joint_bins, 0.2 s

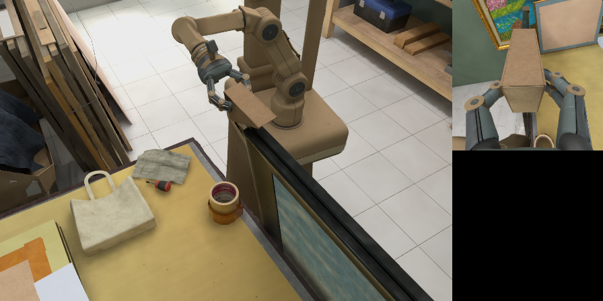R joints 89 18 70 28 125 -37, 276 -266 512, 93 19 -31, 15 -98 -13, 40, tips 0 -32 122, 10 22 123, -10 22 123. Torso joints 476. Camera 892 -524 1066, -64 24 -73, 37 93 -2

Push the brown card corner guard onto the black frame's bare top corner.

124 125 140 133 118 126 61 128 128 128 128 128 128 128 128 128 128
